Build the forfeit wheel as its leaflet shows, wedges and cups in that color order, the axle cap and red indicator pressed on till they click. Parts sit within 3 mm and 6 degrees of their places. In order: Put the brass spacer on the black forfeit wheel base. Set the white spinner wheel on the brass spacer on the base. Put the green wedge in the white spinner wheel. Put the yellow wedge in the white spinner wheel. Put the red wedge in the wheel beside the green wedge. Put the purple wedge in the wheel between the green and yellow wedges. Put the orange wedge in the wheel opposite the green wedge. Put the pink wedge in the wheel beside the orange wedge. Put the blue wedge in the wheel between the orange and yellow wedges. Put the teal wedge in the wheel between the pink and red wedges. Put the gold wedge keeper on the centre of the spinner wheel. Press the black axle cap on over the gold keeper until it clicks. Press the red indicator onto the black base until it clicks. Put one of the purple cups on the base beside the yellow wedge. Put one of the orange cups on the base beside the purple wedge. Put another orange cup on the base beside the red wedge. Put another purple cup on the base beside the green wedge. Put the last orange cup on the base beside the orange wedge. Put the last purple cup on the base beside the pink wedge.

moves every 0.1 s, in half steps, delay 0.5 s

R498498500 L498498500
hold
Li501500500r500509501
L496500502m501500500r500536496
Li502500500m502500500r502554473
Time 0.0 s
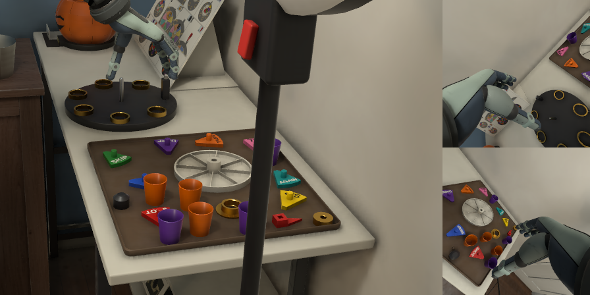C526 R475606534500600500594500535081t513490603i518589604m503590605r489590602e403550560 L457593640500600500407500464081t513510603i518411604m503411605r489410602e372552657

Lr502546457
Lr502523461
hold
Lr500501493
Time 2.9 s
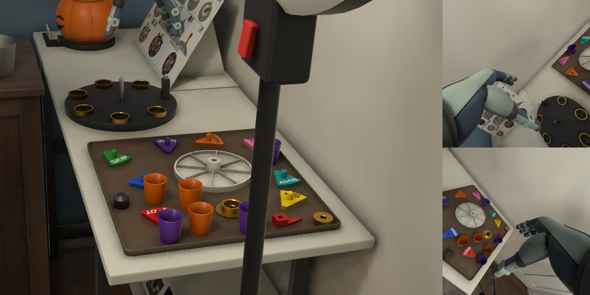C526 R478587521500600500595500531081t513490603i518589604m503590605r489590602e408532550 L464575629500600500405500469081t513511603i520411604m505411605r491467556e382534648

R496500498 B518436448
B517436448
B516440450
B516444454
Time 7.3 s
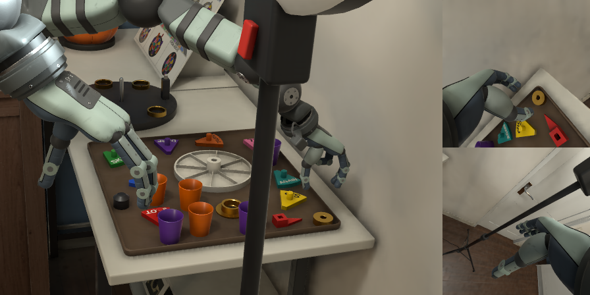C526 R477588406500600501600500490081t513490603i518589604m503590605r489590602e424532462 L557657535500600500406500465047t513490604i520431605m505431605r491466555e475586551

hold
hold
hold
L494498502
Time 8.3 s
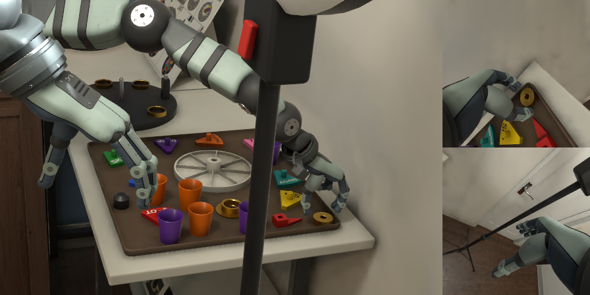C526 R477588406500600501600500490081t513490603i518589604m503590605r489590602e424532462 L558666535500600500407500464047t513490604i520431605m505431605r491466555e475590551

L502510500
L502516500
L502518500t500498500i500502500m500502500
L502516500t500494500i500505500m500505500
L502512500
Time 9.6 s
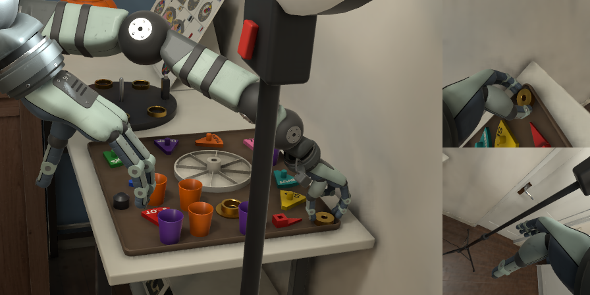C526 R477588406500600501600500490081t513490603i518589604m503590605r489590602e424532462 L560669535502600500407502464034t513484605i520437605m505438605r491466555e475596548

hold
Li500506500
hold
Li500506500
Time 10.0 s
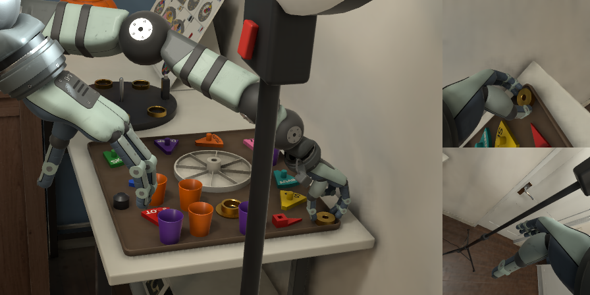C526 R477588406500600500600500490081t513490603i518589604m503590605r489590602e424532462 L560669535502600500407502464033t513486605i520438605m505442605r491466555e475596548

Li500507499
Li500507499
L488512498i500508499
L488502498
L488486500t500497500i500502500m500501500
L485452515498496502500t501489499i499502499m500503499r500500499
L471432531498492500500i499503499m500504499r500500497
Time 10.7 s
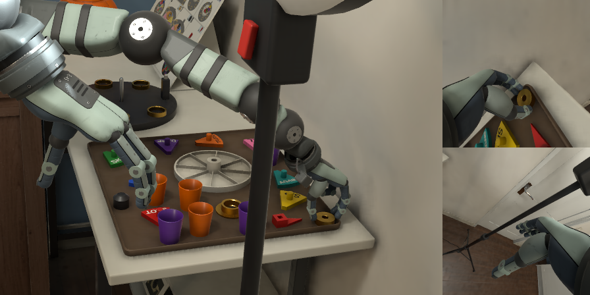C526 R477588406500600501600500490081t513490603i518589604m503590605r489590602e424532462 L560669535503600500407502464033t513486605i520441606m505440605r491466555e475596548

L450444554500486500500t501489498i499505499m500506499
L433468571500480500500t499501501i500500501m500499501r500500501
L427482581500476502500t499500501i500502501m500501501e485460585
L427486581500476502500t499499501i501504500m500503501
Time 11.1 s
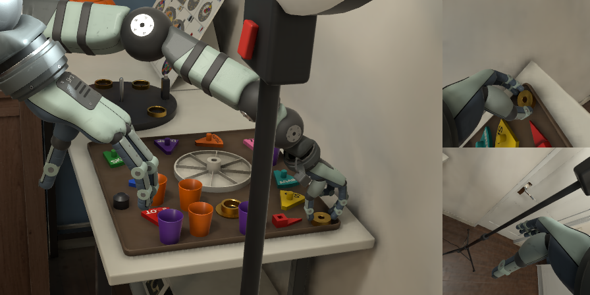C526 R477588406500600501600500490081t513490603i518589604m503590605r489590602e424532462 L558665536500600500407500463028t513484605i520445605m505441605r491466555e475591550

L427488581500478500500t500495500i500506500
L427488579500478500500t500494500i500506500m500505500
L427488579500476502500t500495500i500505500m500505500
L427486581500476502500t500495500i500506500m500505500
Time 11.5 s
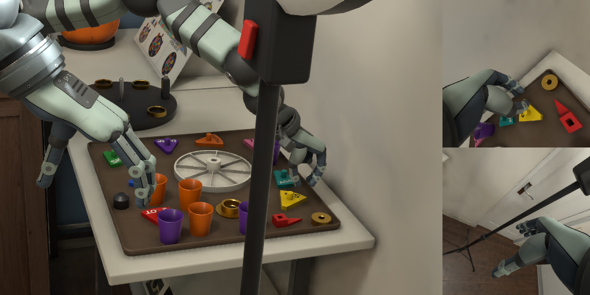C526 R477588406500600501600500490081t513490603i518589604m503590605r489590602e424532462 L546657549501600500413501451020t513478604i520447606m505444605r491466555e472577567

L427486581500476502500t500495500m500505500
L427488579502476500500t500495500m500505500e462476551
L427488579502476500500t500495500i500502499m500505500e458470542
L427486579500476500500t500495500m500504500e454468540
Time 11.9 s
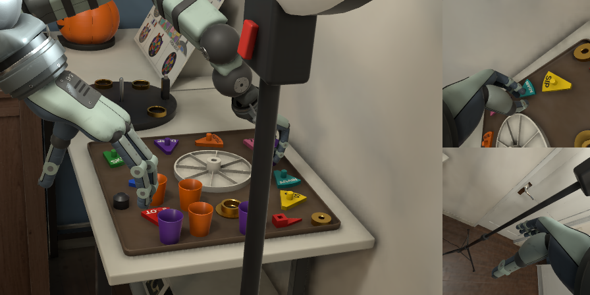C526 R477588406500600501600500490081t513490603i518589604m503590605r489590602e424532462 L532654567501600499422501437008t513472605i520453606m505449605r491466555e466571583

L427488579500476502500t500496499i499503499m500502499e452472540
L427488579500478502500t501491496i498505498m500504497r500500498e450476538
L429488579500478500500t501486494i498508497m499507496e446478538
L429486579500476500500t501493497i499504498m500503498r500500498e444482538
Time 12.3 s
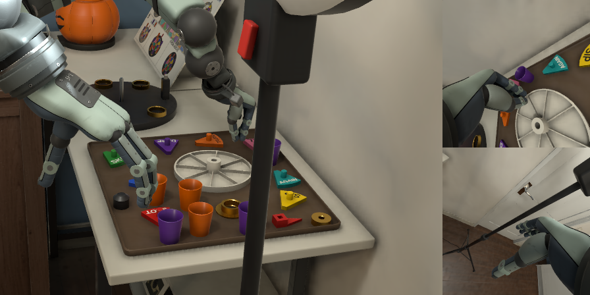C526 R477588406500600500600500490081t513490603i518589604m503590605r489590602e424532462 L517652584501600500434501425000t513467605i520458606m505455606r491466555e457566596

L429486579500476500500t501498499i500502499m500501500r500500498e443484534
L427486579500476502500r500500498e439484532
L427486577502476502500r500500498e439484526
L429486577502478500500r500499498e439482520
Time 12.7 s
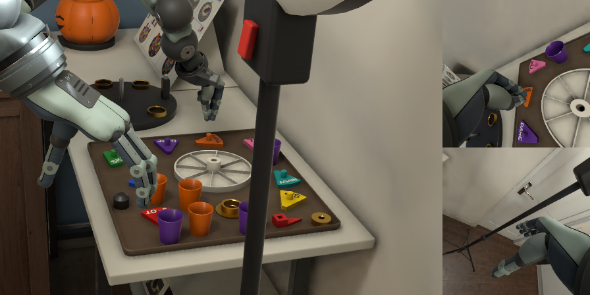C526 R477588406500600500600500490081t513490603i518589604m503590605r489590602e424532462 L502649602501600500448501415000t512464604i520459605m505458604r491466554e446560605

L429488577502478500500e441478512
L429488579500476500500r500500499e461450476
L427488581500476502500e484428439
L427482581502476500500e497434434
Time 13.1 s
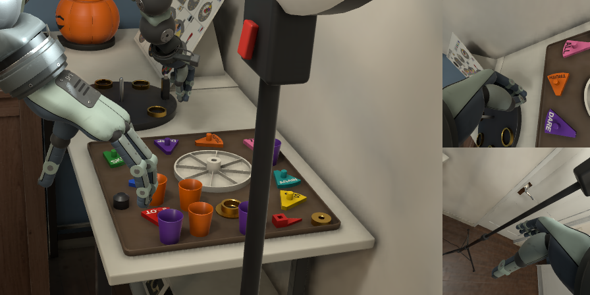C526 R477588406500600500600500490081t513490603i518589604m503590605r489590602e424532462 L486647619501600500464500407000t513465604i520459605m505458605r491466552e432557612

L427482579502476500500e500458452
L429488579500476500500e505476470
L435510571500480500500e519498487
L446532558500484500500e534514499
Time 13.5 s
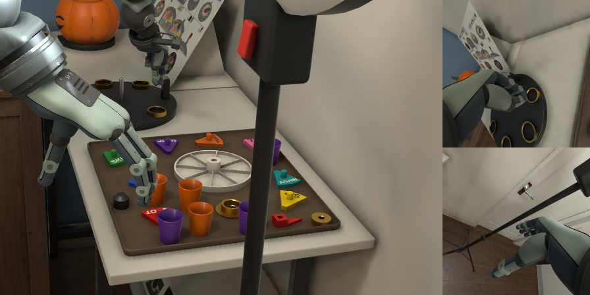C526 R477587407500600500600500490081t513490603i518589604m503590605r489590602e424532462 L472645636501600500481500402000t513465604i520459605m505458605r491465550e423547608

L467540533500490500500e542522504
L486534511e542520500
L494518500502498500500
L496504498
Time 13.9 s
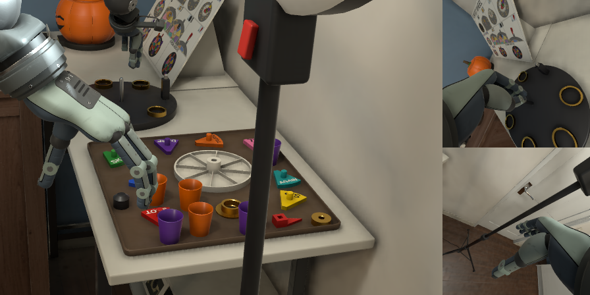C526 R477588406500600500600500490081t513490603i518589604m503590605r489590602e424532462 L458643653501600500497500400000t513465604i520459605m505458605r491465550e423541601

hold
hold
hold
hold
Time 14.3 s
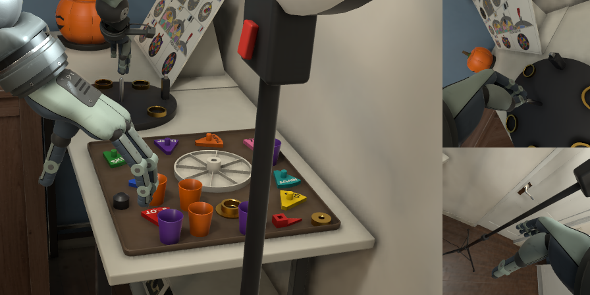C526 R477588406500600500600500491081t513490603i518589604m503590605r489590602e424532462 L454651657501600501502501400000t513465604i520459605m505458605r491465550e431545601

L500498496
L500498494
L500498496
hold
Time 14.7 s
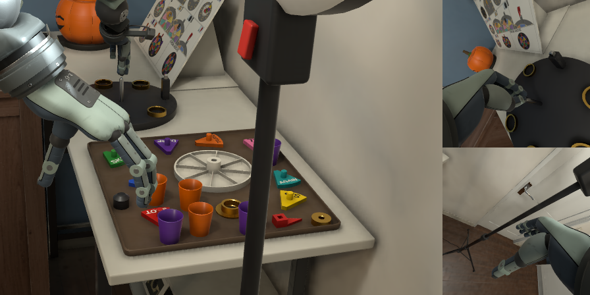C526 R477588406500600500600500490081t513490603i518589604m503590605r489590602e424532462 L453651657501600501502501400000t513465604i520459605m505458605r491465550e431545601

hold
hold
L498486498t500498500i499500500m500499500r500500501e509492484
L502470492500502500500t500508501i501491502m500490501r500500502e517482465
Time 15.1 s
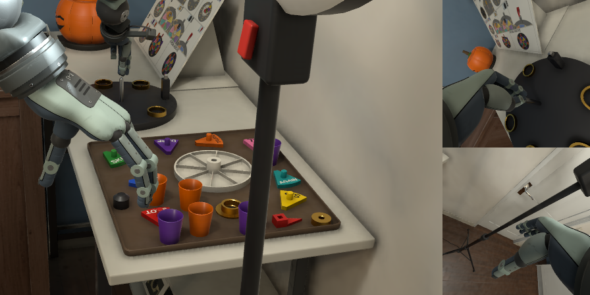C526 R477588406500600500600500490081t513490603i518589604m503590605r489590602e424532462 L454651657501600501502501400000t513465604i520459605m505458605r491465550e431545601

L519460475500508500500t500519501i501482502m501479501r500501504e520474447
L538460453500512500500t500524500i500476500m500476500r500501504e514474445
L553476436500518500500i500482499e518482449
L561494424500522500500i499488498e524490455
L565506419500522500500t500504500i499495499m500497500
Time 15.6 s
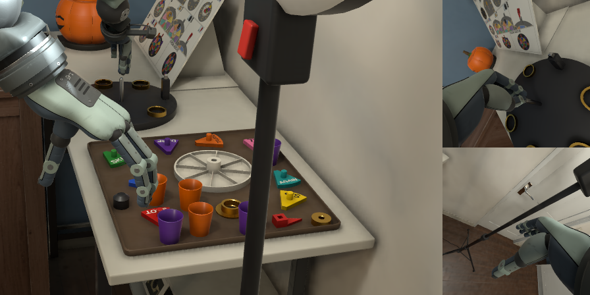C526 R477587407500600500600500490081t513490603i518589604m503590605r489590602e424532462 L454648657501600500501500400000t513466604i520457606m505456605r491466551e433543598

L567508419500522500500
L567508419500524500500
L567506419500524498500
L565506419498524498500
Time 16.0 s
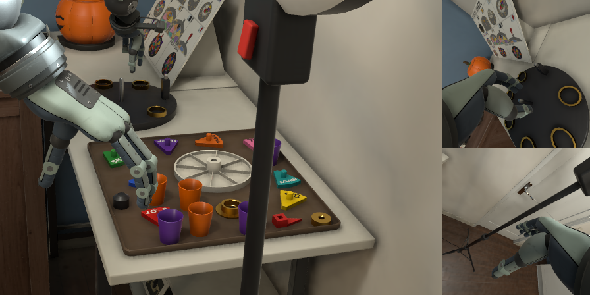C526 R477588406500600500600500490081t513490603i518589604m503590605r489590602e424532462 L465643644501600501489501401042t513488604i521434606m505433605r491467555e437539587

L565506421498522500500
L567508421500522500500
L569508421500524500500
L567508419500524500500
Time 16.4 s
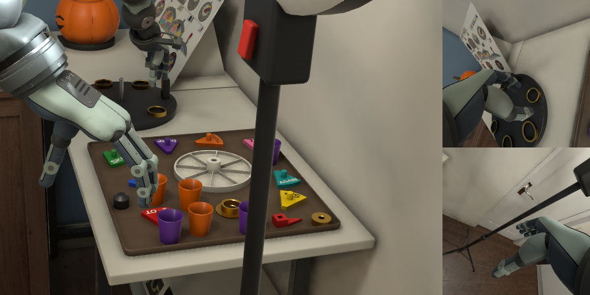C526 R477588406500600500600500490081t513490603i518589604m503590605r489590602e424532462 L480645627501600501472501404045t513490605i520432605m505432605r491467555e443539577

L565506421500524500500
L567506421500524498500
L567506421498522498500
L567508421498522500500
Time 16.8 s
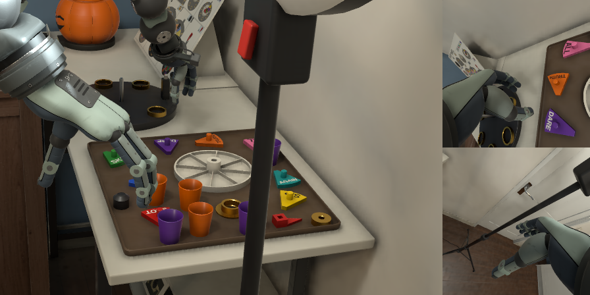C526 R477588406500600500600500490081t513490603i518589604m503590605r489590602e424532462 L494647610501600500456501410045t513490605i520432605m505432605r491467555e449541567

L567508421500524500500
L567508421500524498500
L567506421500522498500
L567506421500522500500
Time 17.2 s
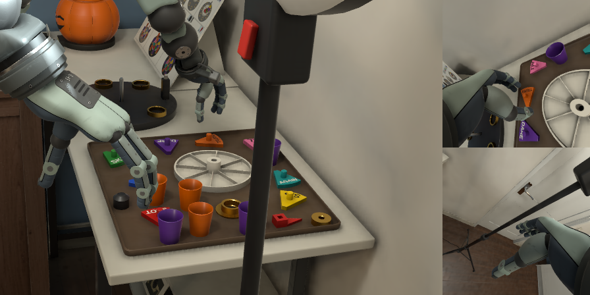C526 R477588406500600500600500490081t513490603i518589604m503590605r489590602e424532462 L510649590501600500440501420045t513490605i520432605m505432605r491467555e454545558

L567508421500524500500
L567508423498524500500
L567508423498524498500
L567508423500524498500
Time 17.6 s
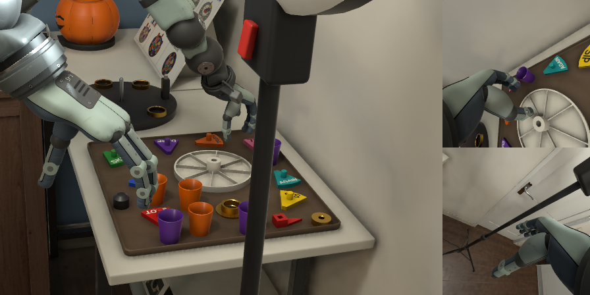C526 R477588406500600500600500490081t513490603i518589604m503590605r489590602e424532462 L523651575501600500429501430045t513490605i520432605m505432605r491467555e458551551

L567508421500522500500
L567508421500522500500
L563512424500522498500
L553530438500520498500
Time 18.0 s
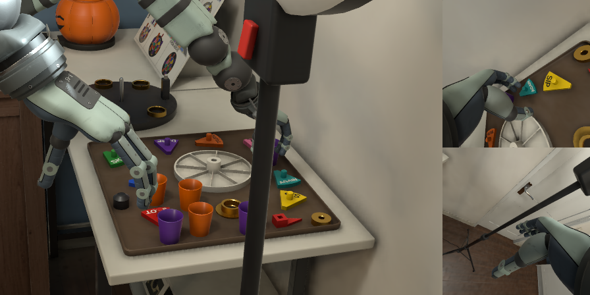C526 R477588406500600500600500490081t513490603i518589604m503590605r489590602e424532462 L538653558501600500418500443045t513490605i520432605m505432605r491467555e463558544

L540546454500516498500
L523546477
L508534494
L498516500
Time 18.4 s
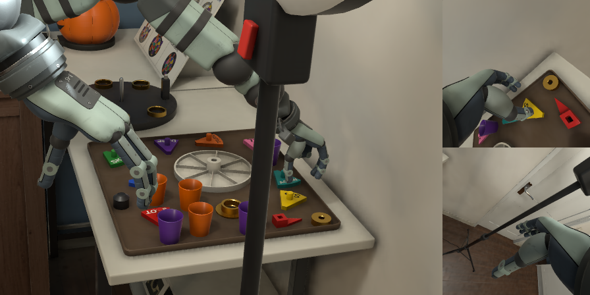C526 R477588406500600501600500490081t513490603i518589604m503590605r489590602e424532462 L552655541500600500409500458045t513490605i520432605m505432605r491467555e468571539

L496504502
hold
hold
hold
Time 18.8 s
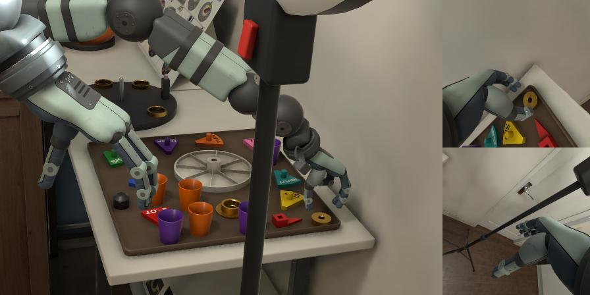C526 R477588406500600501600500490081t513490603i518589604m503590605r489590602e424532462 L558664534500600500407500464045t513490605i520432605m505432605r491467555e471583537

hold
L496498504
hold
L496498504
hold
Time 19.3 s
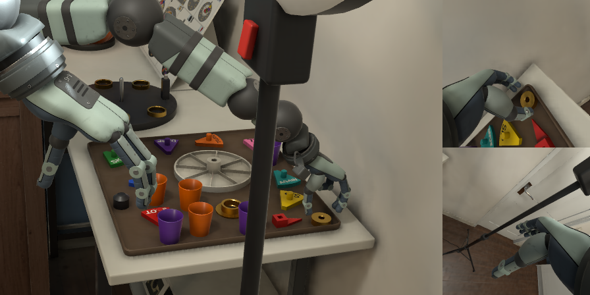C526 R477588406500600501600500490081t513490603i518589604m503590605r489590602e424532462 L558665534501600500407501464045t513490605i520432605m505432605r491467555e471584537

hold
hold
L498506502
L496514502
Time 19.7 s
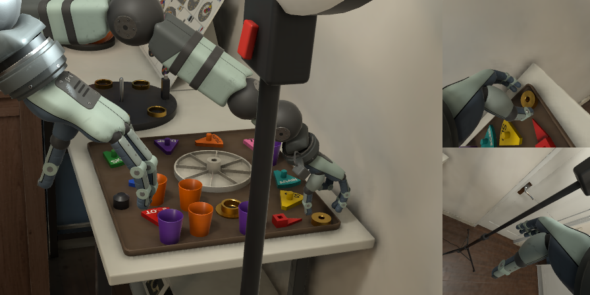C526 R477588406500600501600500490081t513490603i518589604m503590605r489590602e424532462 L558665534501600500407501464045t513490605i520432605m505432605r491467555e471583537

L496518502498502502500
L494516502
L492512500500500500500
L490508500
L490506500
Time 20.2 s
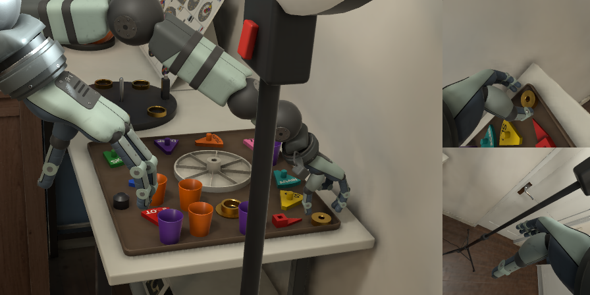C526 R477588406500600501600500490081t513490603i518589604m503590605r489590602e424532462 L558666534501600500407501464045t513490605i520432605m505432605r491467555e471584537

L490506500
hold
hold
hold
